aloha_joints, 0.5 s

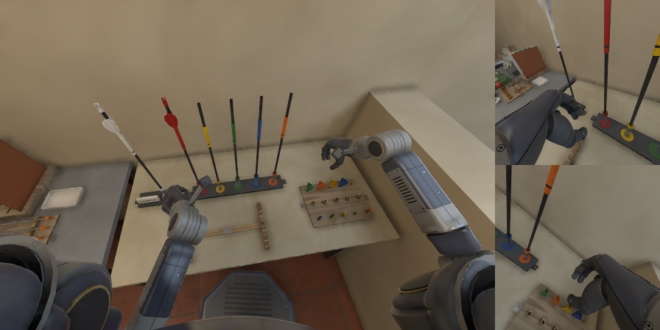R joints 67 54 -78 95 50 -66 6, 528 -284 247, -1 0 -100, 97 25 -1, 29, tips 15 25 124, 24 69 125, 7 69 125, -10 40 66, -21 39 59. L joints -1 -20 -19 125 -47 -74 90, 386 213 217, 45 -10 -89, -42 -90 -11, 22, tips 16 -28 125, 24 -66 125, 7 -65 126, -10 -40 66, -21 -39 60. Torso joints 638. Base. Camera 106 2 790, 59 2 -81, 4 -100 0
[-0.016, -0.356, -0.325, 2.174, -0.814, -1.289, 1.565, 0.23, 0.016, -0.028, 0.125, 0.024, -0.066, 0.125, 0.007, -0.065, 0.126, -0.010, -0.040, 0.066, -0.021, -0.039, 0.060, 1.176, 0.937, -1.360, 1.662, 0.880, -1.157, 0.099, 0.31, 0.015, 0.025, 0.124, 0.024, 0.069, 0.125, 0.007, 0.069, 0.125, -0.010, 0.040, 0.066, -0.021, 0.039, 0.059, 0.638, 0.000, 0.000, 0.000]

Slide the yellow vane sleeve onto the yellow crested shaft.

[-0.016, -0.355, -0.325, 2.176, -0.814, -1.292, 1.563, 0.24, 0.016, -0.028, 0.125, 0.024, -0.066, 0.125, 0.006, -0.066, 0.126, -0.010, -0.040, 0.066, -0.021, -0.039, 0.059, 1.195, 0.857, -1.376, 1.301, 0.955, -0.904, -0.198, 0.30, 0.015, 0.025, 0.124, 0.024, 0.069, 0.125, 0.007, 0.069, 0.125, -0.010, 0.040, 0.066, -0.021, 0.039, 0.059, 0.638, 0.000, 0.000, 0.000]
